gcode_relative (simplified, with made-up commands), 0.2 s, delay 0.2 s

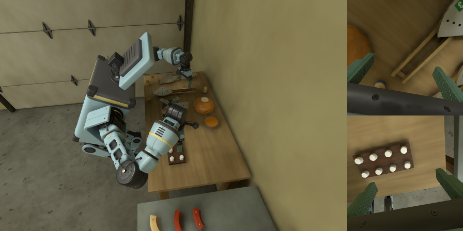R 420 -362 1025, 1 0 -100, 0 -100 0, 110. L 570 214 952, 0 -1 -100, -46 89 -1, 110. Base. Camera 331 -851 1769, 9 66 -74, 99 -14 0

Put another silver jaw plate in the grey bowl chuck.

T2 G91 G1 X13.0 Y45.1 Z-9.3 A-0.2 B0.1 C2.2 S110.0
